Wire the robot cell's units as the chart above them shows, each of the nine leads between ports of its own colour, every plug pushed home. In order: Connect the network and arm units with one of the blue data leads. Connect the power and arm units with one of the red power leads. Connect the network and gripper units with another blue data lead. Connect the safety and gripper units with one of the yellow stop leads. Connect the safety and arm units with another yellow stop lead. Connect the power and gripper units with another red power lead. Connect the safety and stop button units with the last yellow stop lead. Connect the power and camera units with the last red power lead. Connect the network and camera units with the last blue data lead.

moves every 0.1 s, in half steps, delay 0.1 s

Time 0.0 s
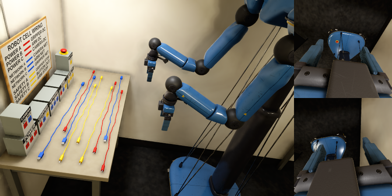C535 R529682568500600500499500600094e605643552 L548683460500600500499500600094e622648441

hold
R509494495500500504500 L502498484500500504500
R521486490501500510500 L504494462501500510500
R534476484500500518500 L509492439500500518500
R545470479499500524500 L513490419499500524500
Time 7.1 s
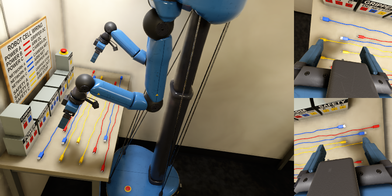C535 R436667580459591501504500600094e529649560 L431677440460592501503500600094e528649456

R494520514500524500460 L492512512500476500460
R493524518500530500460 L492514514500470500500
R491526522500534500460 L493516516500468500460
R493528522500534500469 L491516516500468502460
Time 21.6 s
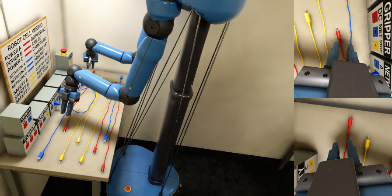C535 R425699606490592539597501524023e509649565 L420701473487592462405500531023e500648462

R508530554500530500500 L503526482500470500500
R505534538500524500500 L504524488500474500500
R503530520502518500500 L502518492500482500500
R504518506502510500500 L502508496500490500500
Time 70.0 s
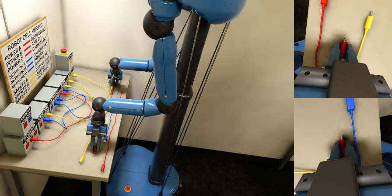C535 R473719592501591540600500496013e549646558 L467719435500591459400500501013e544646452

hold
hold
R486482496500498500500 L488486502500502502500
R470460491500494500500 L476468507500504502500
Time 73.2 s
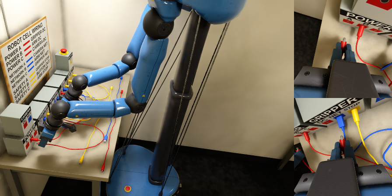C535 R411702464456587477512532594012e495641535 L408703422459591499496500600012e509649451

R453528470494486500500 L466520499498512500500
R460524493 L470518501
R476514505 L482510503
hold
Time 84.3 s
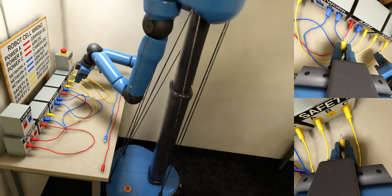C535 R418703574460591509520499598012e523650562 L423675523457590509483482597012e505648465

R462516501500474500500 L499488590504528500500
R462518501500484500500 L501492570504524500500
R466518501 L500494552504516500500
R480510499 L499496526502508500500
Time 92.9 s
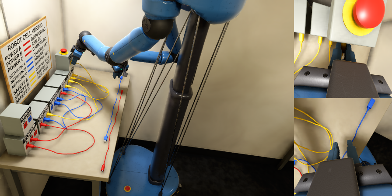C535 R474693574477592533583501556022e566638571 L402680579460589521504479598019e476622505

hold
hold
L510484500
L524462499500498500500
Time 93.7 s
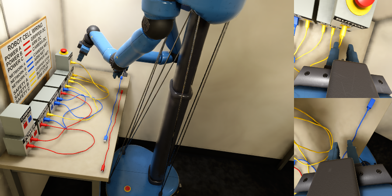C535 R474693574477592533583501556022e566638571 L415670578458589516494480598022e483627504

L568496434496472498500
L549504414496472498500
L539510405496472498500
L535512403496472498500
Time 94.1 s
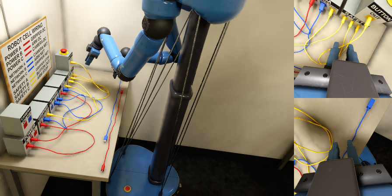C535 R474693574477592533583501556022e566638571 L429669562457590505474483595022e493636495

L530514401494472498500
L530514401494474498500
L530512399496474498500
L532514399496472498500
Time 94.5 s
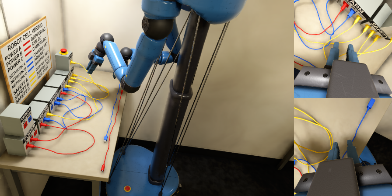C535 R474693574477592533583501556022e566638571 L436672540458590494456486588022e501644482

L532514401496472498500
L530512401496472498500
L532512401496472498500
L532514401496472496500
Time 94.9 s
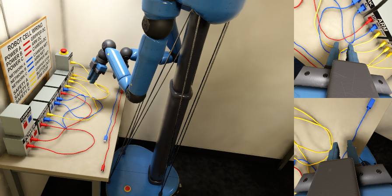C535 R474693574477592533583501556022e566638571 L443675518461591484438488578022e508648468

L532514401496472496500
L532512401496474498500
L533512403496474498500
R500500500500502500500 L535512403496472496500
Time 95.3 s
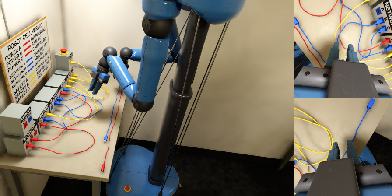C535 R474693574477592533583501556022e566638571 L451678496468591474423491564022e517650455

R500500506500508500500 L535512403496472496500
R503502516500514500500 L533512405496474496500
R503506524502522500500 L533512405498474498500
R501506530502530500500 L535512405498474498500
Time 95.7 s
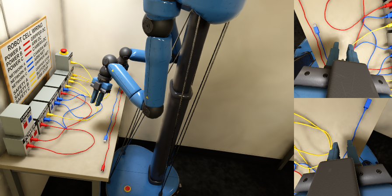C535 R475694577480592535587500549022e566638570 L458680475477591467412494546022e528649445

R501506534500532500500 L535512405498474496500
R503510536500534500500 L533512405498474496500
R501514534500534500500 L533524407496474496500
R501516532500534500500 L529538415498474498500
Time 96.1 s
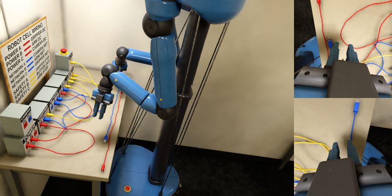C535 R475695583488591539596501529022e562640563 L465683456485592463405497530022e543645441

R503520526502532498500 L522554433498474498500
R503522520502530498500 L514568453498476496500
R503520516500524500500 L505566472498482498500
R502516510500518500500 L501552486498486498500
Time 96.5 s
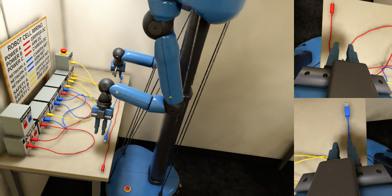C535 R476701589500591541600500501022e556643559 L471696440496592460400500509022e551643447

R502508504500510500500 L500530494500492500500
L500510498
L502500500500500500500
R500500500
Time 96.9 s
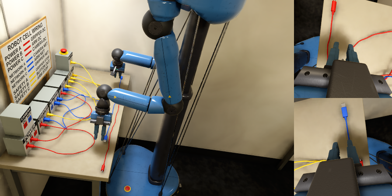C535 R476702590502591540600500495022e554644559 L470702438499591460400500504022e550644448

hold
B498504500
B495513500
B491523499
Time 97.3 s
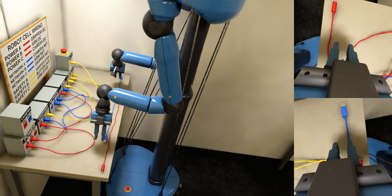C535 R476703590502592540600500495022e554644558 L471702438499591459400500504022e550644448

B487530499
B485534499
B485535499
B486533499
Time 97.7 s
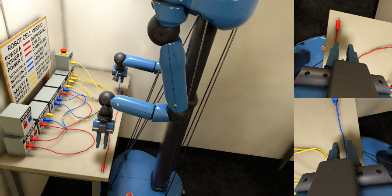C535 R482702575502591541600500495022e559644545 L476702423498591459400500504022e555644435

B489527500
B492518500
B496508500
hold
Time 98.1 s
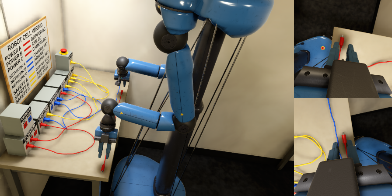C535 R486702564502591541600500495022e564644533 L480702412498592460400500504022e559644423

hold
hold
hold
hold
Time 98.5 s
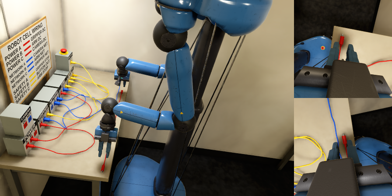C535 R486702565502591540600500495022e564644533 L480702414499591459400500504022e560644423

hold
hold
hold
hold
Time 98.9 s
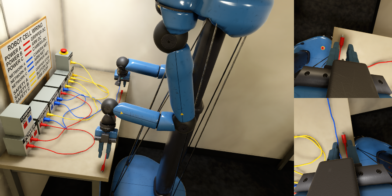C535 R486702565502591541600500495022e564644533 L480702413498591460400500504022e560644422

R500492500e500492500 L500492500e500492500
R500476500e500476500 L500476500e500476500
R500462500e500462500 L500462498e500462500
R500458498e500458500 L500460498e500458500
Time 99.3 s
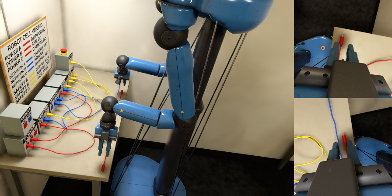C535 R486698565502591540600500495022e564641533 L480698413499591459400500504022e560641422

R500464500e500462500 L500466500e500462500
R500480502e500478500 L500478502e500478500
hold
hold
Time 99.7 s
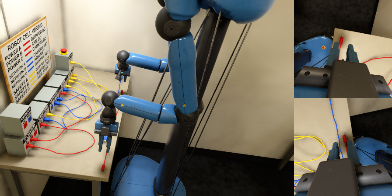C535 R486692565502591540600500495022e564634533 L480692413498591459400500504022e560634423

hold
hold
R502516498 L502518500
R502536500 L502538500
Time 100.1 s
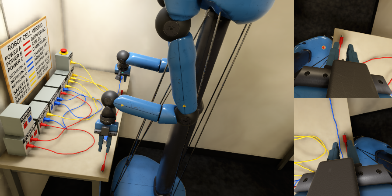C535 R486693565502591541600500495022e564634533 L480692413498591459400500504022e560634422

R502548500 L500550500
R500552500 L500554502
R500544500 L500546502
R500534500 L500534500
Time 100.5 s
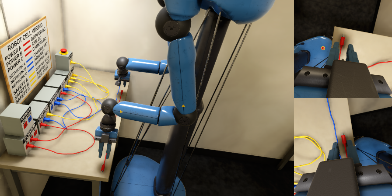C535 R486704565503591541600499495022e563634533 L481704413499591459400500504022e558634423

R500518500 L500520500
R502504500
hold
L502498500
